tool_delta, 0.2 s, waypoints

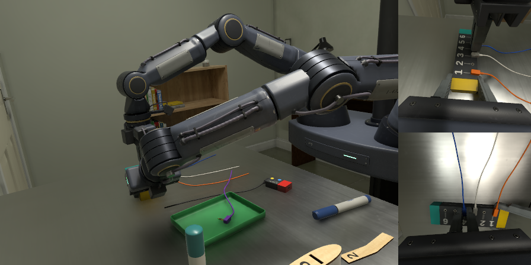R -172 286 733, 0 100 0, 55 0 -83, 8. L -154 312 650, -32 65 69, 91 0 42, 50. Camera 329, -2 27 96, 100 9 0

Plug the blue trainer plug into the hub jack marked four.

R501499509500500500492 L495500503500499500490
